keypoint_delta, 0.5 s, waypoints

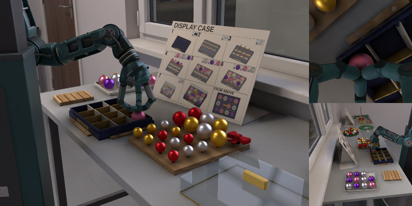R -61 401 1079, 5 100 -1, -83 5 55, 5, tips 0 -11 136, 10 6 136, -10 6 136. Base. Camera 449, -1 33 94, 100 3 0

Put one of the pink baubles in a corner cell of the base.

R501501501506500492488501505t500494500i504502500m496502500 B500500500
